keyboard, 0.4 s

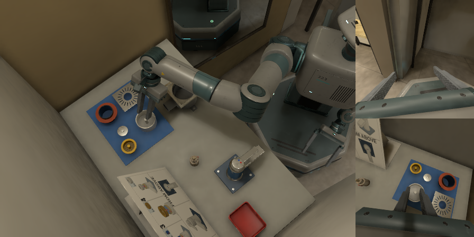R -217 1211 509, -26 91 -33, -79 0 62, 32. L 578 1800 479, -53 50 -69, -85 -23 48, 128. Base. Camera 2150, -7 93 37, 100 7 0

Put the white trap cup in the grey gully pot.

R> a4 f31 w2
